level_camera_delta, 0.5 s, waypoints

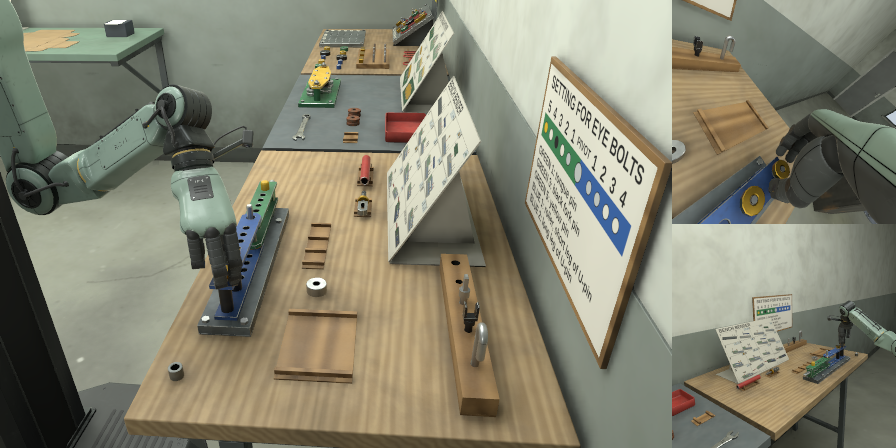R -190 511 737, 0 100 0, 32 0 -95, 37, tips 19 28 148, 31 84 150, 8 84 150, -13 48 80. Base. Camera 626, -1 50 86, 100 1 0

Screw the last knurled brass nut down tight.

R493501503501458501499t500500500i500500499m499500501r500501499 B500500500
